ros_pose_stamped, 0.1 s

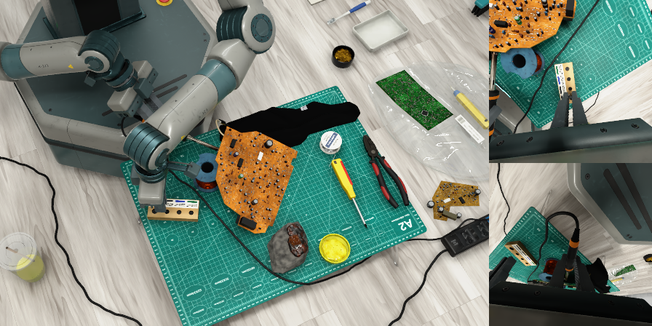R 358 -18 347, 44 31 -84, -58 81 0, 19. L 519 -125 335, -1 0 -100, 83 -56 -1, 9. Base. Camera 1090 -295 1584, -40 27 -88, 53 85 2
right_pose: {position: {x: 0.3578, y: -0.0179, z: 0.3466}, orientation: {x: -0.295, y: 0.914, z: 0.085, w: 0.267}}
right_gripper: {position: 0.0191}
left_pose: {position: {x: 0.5185, y: -0.1255, z: 0.3349}, orientation: {x: -0.882, y: -0.471, z: 0.002, w: 0.003}}
left_gripper: {position: 0.0086}
base: {forward: 0.0000, left: 0.0000, turn_left: 0.000}

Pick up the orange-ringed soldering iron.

right_pose: {position: {x: 0.3575, y: -0.0178, z: 0.3471}, orientation: {x: -0.294, y: 0.914, z: 0.085, w: 0.266}}
right_gripper: {position: 0.0000}
left_pose: {position: {x: 0.5215, y: -0.1217, z: 0.3290}, orientation: {x: -0.882, y: -0.471, z: 0.002, w: 0.003}}
left_gripper: {position: 0.0000}
base: {forward: -0.0001, left: 0.0001, turn_left: 0.000}
